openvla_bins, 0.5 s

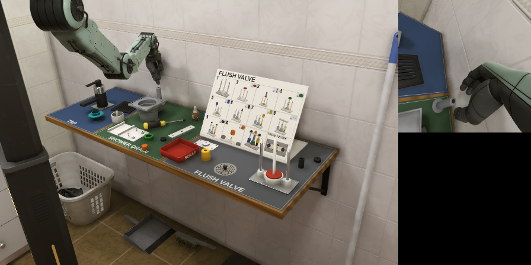R -215 -273 1955, 26 84 47, -17 -44 88, 44, tips 20 24 149, 31 88 150, 8 88 150, -14 48 80. Base. Camera 802, -6 -88 -47

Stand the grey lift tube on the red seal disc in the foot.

127 126 130 129 127 127 97 128 128 128 128 128 128 128 128 128 128 128 128 128 128 128
